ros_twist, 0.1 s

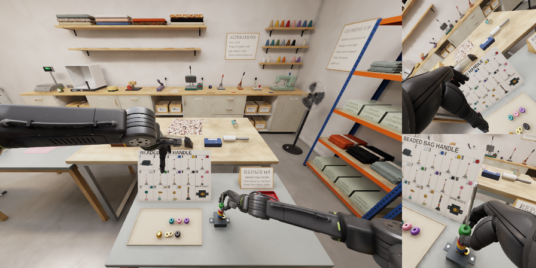R 508 -109 141, 0 50 -86, 100 0 0, 21, tips 13 23 104, 21 55 105, 6 56 104, -8 36 47, -19 35 42. L 502 113 424, 0 0 -100, -100 0 0, 81, tips 13 10 103, 18 -89 104, 3 -90 105, -11 -90 102, -24 -88 86. Base. Camera 144 -2 736, 86 -2 -51, -2 -100 0

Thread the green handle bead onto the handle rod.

right_twist: {linear: {x: 0.000, y: -0.011, z: 0.008}, angular: {x: 0.00, y: 0.00, z: 0.00}}
right_gripper: {position: 0.023}
right_thumb: {thumb_x: -0.004, thumb_y: -0.016, thumb_z: 0.001}
right_index: {index_x: 0.000, index_y: 0.000, index_z: 0.000}
right_middle: {middle_x: 0.000, middle_y: 0.000, middle_z: 0.000}
right_ring: {ring_x: 0.000, ring_y: 0.000, ring_z: 0.000}
right_little: {little_x: 0.000, little_y: 0.000, little_z: 0.000}
left_twist: {linear: {x: 0.000, y: 0.000, z: 0.000}, angular: {x: 0.00, y: 0.00, z: 0.00}}
left_gripper: {position: 0.081}
left_thumb: {thumb_x: 0.000, thumb_y: 0.000, thumb_z: 0.000}
left_index: {index_x: 0.000, index_y: 0.000, index_z: 0.000}
left_middle: {middle_x: 0.000, middle_y: 0.000, middle_z: 0.000}
left_ring: {ring_x: 0.000, ring_y: 0.000, ring_z: 0.000}
left_little: {little_x: 0.000, little_y: 0.000, little_z: 0.000}
cmd_vel: {linear: {x: 0.000, y: 0.000}, angular: {z: 0.00}}
